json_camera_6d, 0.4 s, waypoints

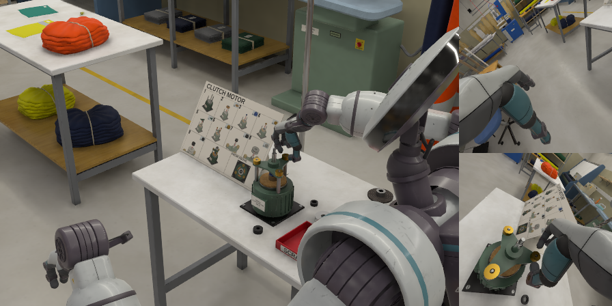R 191 11 1964, 2 87 49, -49 -42 76, 24, tips 24 26 133, 25 88 135, 9 54 85. L -345 318 1310, 0 87 49, 69 36 -63, 119, tips 21 13 152, 30 -130 154, 6 -130 154. Base. Camera 1924, 0 -87 -49
{"right": {"position": [0.191, 0.011, 1.964], "rotation": [-0.872, 0.253, -0.420, -0.490, -0.422, 0.763], "gripper": 0.024, "thumb": [0.024, 0.026, 0.133], "index": [0.025, 0.088, 0.135], "middle": [0.009, 0.054, 0.085]}, "left": {"position": [-0.345, 0.318, 1.310], "rotation": [0.727, -0.342, 0.595, 0.686, 0.357, -0.634], "gripper": 0.119, "thumb": [0.021, 0.013, 0.152], "index": [0.030, -0.130, 0.154], "middle": [0.006, -0.130, 0.154]}, "base": [0.000, 0.000, 0.000]}

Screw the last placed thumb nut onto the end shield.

{"right": {"position": [0.192, 0.004, 1.961], "rotation": [-0.857, 0.264, -0.442, -0.514, -0.414, 0.751], "gripper": 0.045, "thumb": [0.022, 0.012, 0.153], "index": [0.022, 0.102, 0.154], "middle": [0.009, 0.054, 0.092]}, "left": {"position": [-0.345, 0.318, 1.311], "rotation": [0.727, -0.342, 0.595, 0.686, 0.357, -0.634], "gripper": 0.119, "thumb": [0.021, 0.013, 0.152], "index": [0.030, -0.130, 0.154], "middle": [0.006, -0.130, 0.154]}, "base": [0.000, 0.000, 0.000]}
